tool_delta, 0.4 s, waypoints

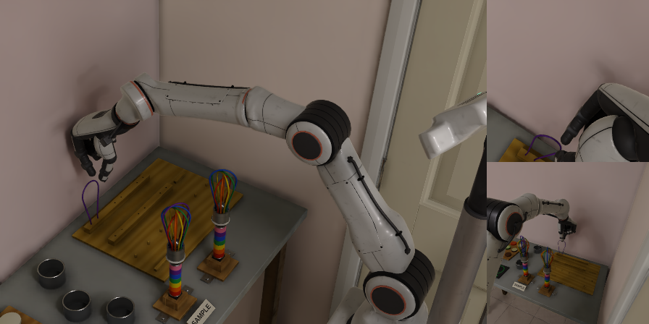R -273 1224 1452, 2 100 0, -85 2 52, 1, tips 21 50 176, 23 83 178, 9 62 106, -14 57 94, -30 55 84. Base. Camera 1395, 4 63 78, 100 -6 0

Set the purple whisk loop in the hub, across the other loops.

R502509504499502497501t500500500i500499500m500500500r500500500l500501500 B500500500
